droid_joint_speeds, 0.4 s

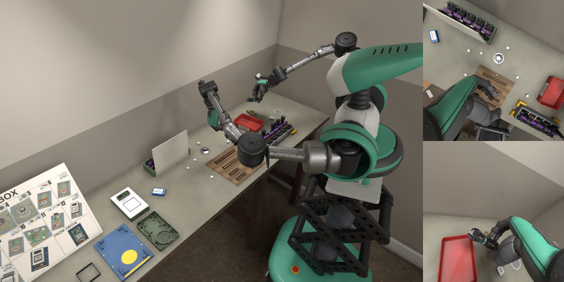R joints -31 125 31 117 64 -63 112, 541 -301 149, 15 12 -98, 71 -71 2, 27, tips 14 26 125, 24 68 125, 6 69 126, -10 43 56, -22 42 51. L joints 95 26 -71 67 97 -102 94, 554 57 206, -49 -64 -59, -40 -44 80, 25, tips 15 -27 124, 24 -67 125, 6 -67 125, -10 -40 66, -21 -39 60. Torso joints 219. Base. Camera 79 1049 964, 38 -69 -62, -88 -48 0

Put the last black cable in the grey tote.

[-0.09, 0.20, 0.28, 0.01, 0.19, 0.58, -0.55, 0.87, 0.000, 0.000, 0.000, 0.000, 0.000, 0.000, 0.000, 0.000, 0.000, 0.000, 0.000, 0.000, 0.000, 0.000, 0.000, -0.19, 0.02, 0.17, 0.12, 0.28, 0.57, 0.99, 0.73, 0.000, 0.000, 0.000, 0.000, 0.000, 0.000, 0.000, 0.000, 0.000, 0.000, 0.000, 0.000, 0.000, 0.000, 0.000, -0.002, 0.000, 0.000, 0.000]
